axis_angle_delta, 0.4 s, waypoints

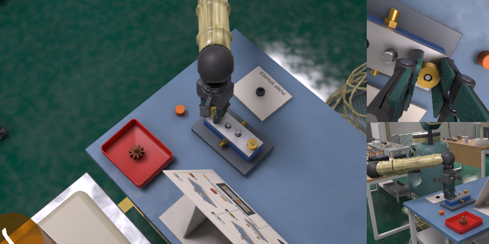R 719 -46 83, 0 0 -100, 51 -86 0, 23. Camera 999 560 1360, -13 -43 -89, -93 38 -4

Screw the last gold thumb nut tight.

position: 0.0 0.0 0.0; rotation: 0.00 0.00 -1.00 48.9; gripper: 1.7
